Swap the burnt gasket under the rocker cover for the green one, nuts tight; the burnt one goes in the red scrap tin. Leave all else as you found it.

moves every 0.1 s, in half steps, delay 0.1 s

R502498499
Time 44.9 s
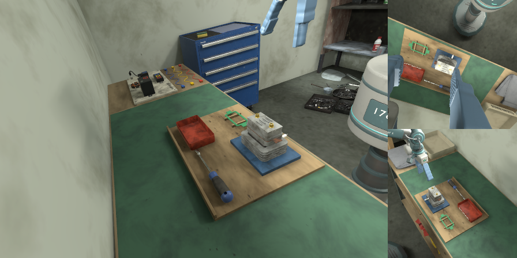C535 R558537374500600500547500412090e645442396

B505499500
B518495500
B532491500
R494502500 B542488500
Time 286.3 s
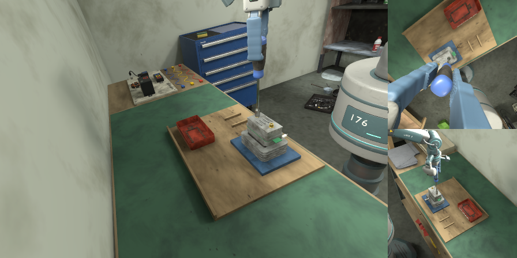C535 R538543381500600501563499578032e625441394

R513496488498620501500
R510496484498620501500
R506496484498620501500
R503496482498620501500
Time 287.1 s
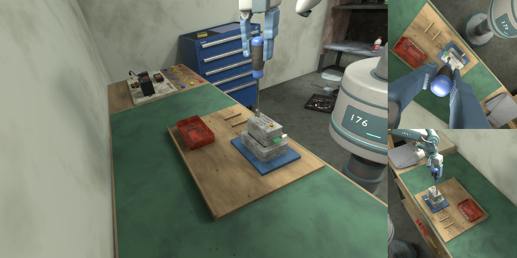C535 R540543375500600501562500422032e625441393

R488498493499620502500
R486498496499620502500
R487498498501620502500
R488498502501620502500
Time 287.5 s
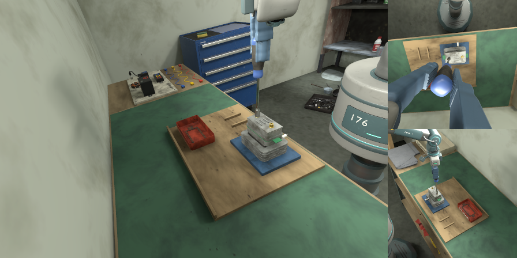C535 R537543374501600500478500402032e622443392

R489498505501620502500
R490498509501620502500
R493498512501620502500
R496498514501618502500
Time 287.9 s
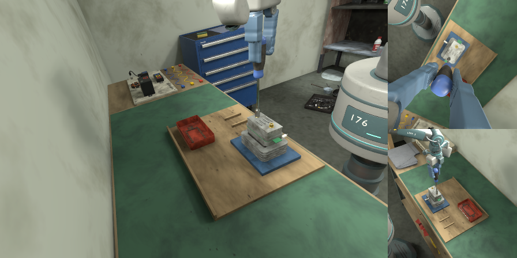C535 R534543375501600500415500447032e620443392

R498498515502618501500
R503498516502620499500
R506498515502620499500
R510498514502620499500
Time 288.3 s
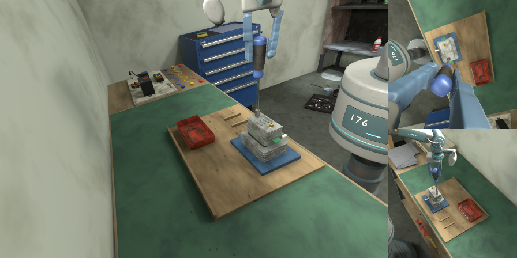C535 R533543378500600499410500543032e620443393

R512496513502620499500
R511496509501588498500
R507496502501540498500
hold
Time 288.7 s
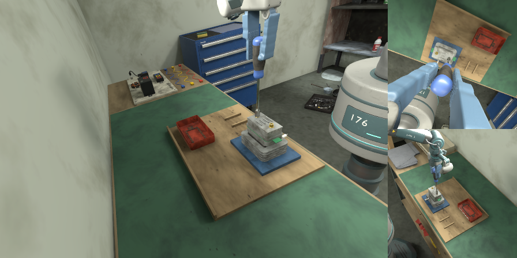C535 R534543381500600500461500592032e621443394

hold
R504498501500500500511
hold
hold
